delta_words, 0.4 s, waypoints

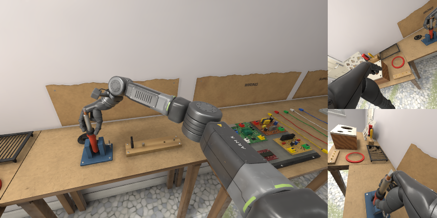R -269 404 450, -14 93 -35, -93 0 36, 35, tips 15 22 125, 24 71 125, 6 72 125, -10 40 66, -21 39 59. L -529 169 -40, 0 100 0, 51 0 -86, 96, tips 15 12 123, 21 -106 124, 4 -106 125, -13 -107 122, -28 -104 102. Base. Head -31 28. Camera 561, 3 54 84, 100 -5 0

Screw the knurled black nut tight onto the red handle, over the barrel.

R away 1 cw 1 close 10t500506500i500495500m500495500r500500500l501500500 L right 0 B500500500
